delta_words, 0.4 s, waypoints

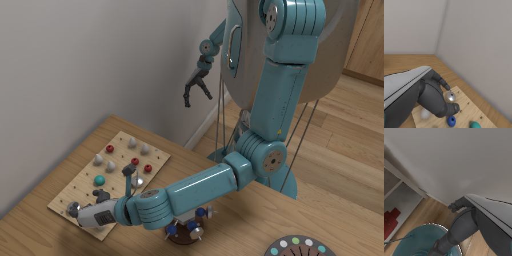R 29 1036 1094, 24 61 -75, -81 56 20, 96, tips 15 -12 123, 21 106 124, 4 106 125. L -257 763 454, -47 53 71, 80 -9 60, 24, tips 15 -20 124, 15 -74 125, 7 -43 74. Base. Camera 1598, 0 74 67, 100 0 0

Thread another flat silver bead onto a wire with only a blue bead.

L left 15 down 20 away 4 tipnear 5 cw 3 tipleft 2 open 1t500499500i500501500m500499499 B500500500
